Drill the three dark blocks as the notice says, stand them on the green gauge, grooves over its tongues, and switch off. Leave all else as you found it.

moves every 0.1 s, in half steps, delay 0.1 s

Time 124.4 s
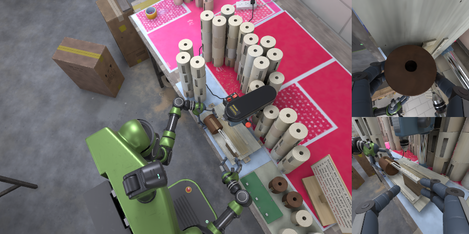C565 R536861340514537592599500484040t500471645i512528646m488528646e482842227 L511878408561561450579459546075t500545645i512454647m488454646e441842345

R501500498500502500500
R508506496499508502500 L501498496
R517516495496516502500 L503496492503500500500
R529526492493526502500 L507496485
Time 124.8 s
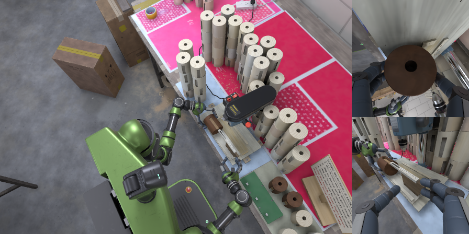C565 R537861340517538591598500482040t500471645i512528646m488528646e482842227 L512878408561562450579459546075t500545645i512454647m488454646e441842345

R537534491492534504500 L512498479
R544540489492538504500 L516498470500498500500
R546542490489542504500 L520498462
R549542490489542504500 L524498453
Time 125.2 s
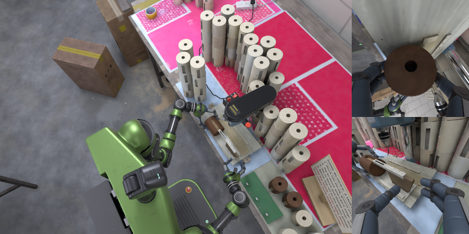C565 R543867338531542585594501466040t500471645i512528646m488528646e480842225 L513878405561562451579458546075t500545645i512454647m488454646e440843342

R548542494489540504500 L530498445
R542542502492534504500 L534498440
R533540513493528502500 L533500442
R519532525 L522500459
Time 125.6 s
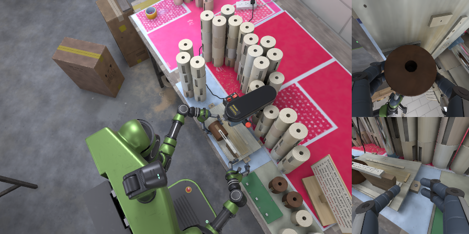C565 R553876338550549572582501443040t500471645i512528646m488528646e481842224 L519878395561562452578459546075t500545645i512454647m488454646e438843336

R503524535 L510500477
R490514538
R487504539 L501498498
R502500537 L515498507
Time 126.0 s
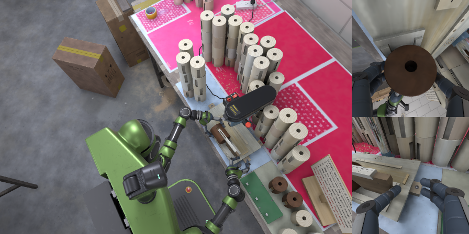C565 R554880343553550568579500439038t500473645i512528646m488528646e484843227 L521878392562562452578459546075t500545645i512454647m488454646e437843332

R521498535 L532498515
R537498537t500497501 L544500525
R544498537t500496501 L549498531500502500500
R544498537t500495501 L548498533
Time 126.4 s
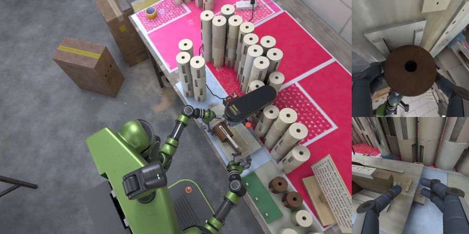C565 R557880350553550569579500439037t500474645i512528646m488528646e488843232 L527878395562562452578459547075t500545645i512453647m488454646e439843336

R541498535500502500500t500494501 L544498532
R529498531t500493501 L533500529
R516498525t500492501 L523500526
R505498517 L513500516
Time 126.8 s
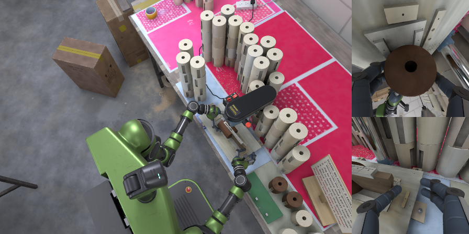C565 R564880356553550568579500438037t500474645i512528646m488528646e494843239 L534878401561562451578459546075t500545645i512454647m488454646e444842344

Rt500492501
L501502498
R503496505 L498502496
R510494490t500492501 L497502495
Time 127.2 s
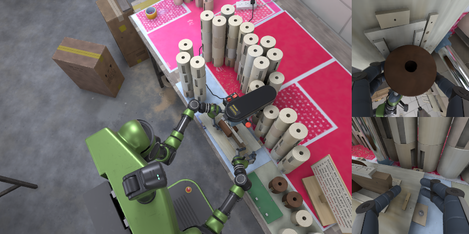C565 R564880356553550568579500439038t500473645i512528646m488528646e495843240 L534878402561562451579459546075t500545645i512453646m488454646e445842347

R517486475501500498500
R508464461502496497500t500493501
R492442453505492494500t500498501
R479418458510482487500t500504500
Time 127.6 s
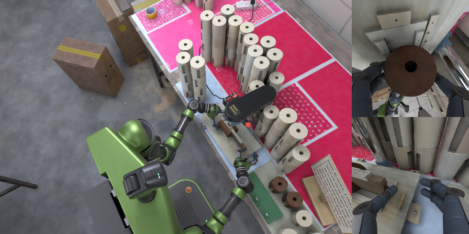C565 R566877353553549570580499440046t500465646i512528646m488528646e494843239 L534878402561562451579459546075t500545645i512454646m488454646e445842346

R476408469512474481500t500506499
R479404481514468476500
R483408489515466474500
R487412494517466475500
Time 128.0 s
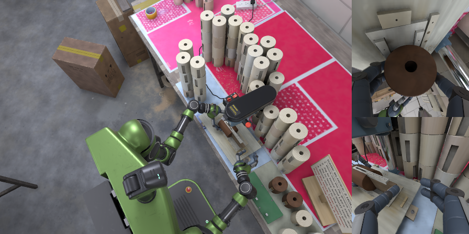C565 R562861348546538580588494453041t500470645i512528646m488528646e490843234 L534878402561562451578458546075t500545645i512454646m488454646e445842346

R487412497517466475500
R488410499517464475500
R487408500515464474500
R488406503515464474500
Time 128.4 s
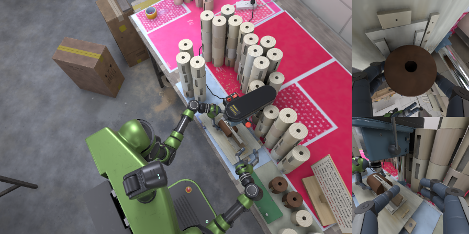C565 R560845348532524592594483471041t500470645i512528646m488528646e492843236 L534878402561562451578458546075t500545645i512454646m488454646e445842346

R489402507515466474500
R492394514516466477500
R492388519516466477500
R495382529516466477500
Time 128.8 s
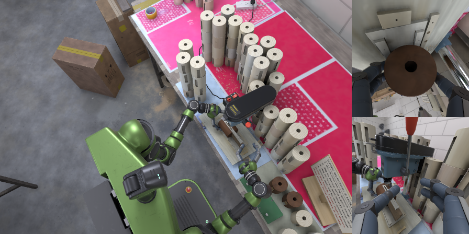C565 R558828350515511598595471489041t500470645i512528646m488528646e499843242 L534878402561562451578458546075t500545645i512454646m488454646e445842346

R496382535513468477500
R496390540513472480500
R495404542511476483500
R496428548507484488500
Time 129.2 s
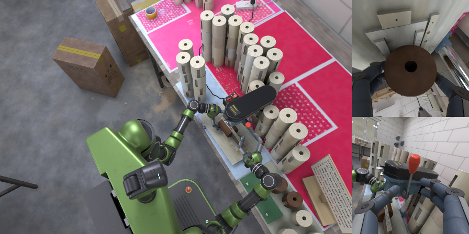C565 R557810355499503600592460502041t500470645i512528646m488528646e512839252 L534878402561562451578459546075t500545645i512454646m488454646e445842346

R494450553505490494500t500504500i500497500m500497500
R495472555502496497500i500496500m500496500
R494484549t500504500i500496500
R495492532i500498500m500498500
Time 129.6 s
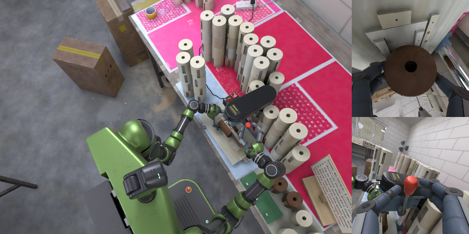C565 R556799366492500600589455508035t500474645i512525646m488526646e520835261 L534878402561562451578459546075t500545645i512454646m488454646e445842346

Rt500510497i500493498m500492498
Rt500502500i500499500m500499500
Rt500509498i500493499m500493499
Rt500496502i500502501m500502501
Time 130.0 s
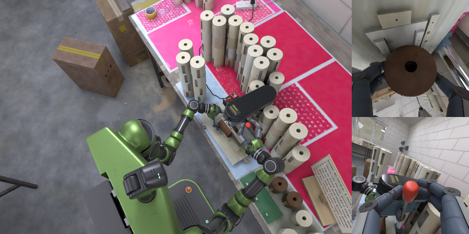C565 R555799369492500600589455507025t500479644i512521645m488521645e521834263 L534878402561562451578459546075t500545645i512454646m488454646e445842346

Ri500502501m500502501
hold
hold
hold
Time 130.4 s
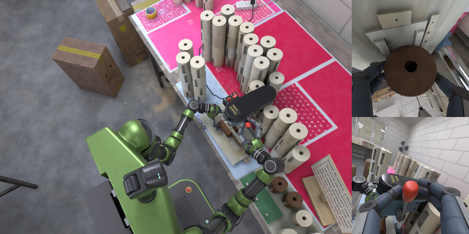C565 R555799369492500600589455507029t500476646i512522646m488522646e521834263 L534878402561562451578459546075t500545645i512454646m488454646e445842346

hold
hold
hold
hold
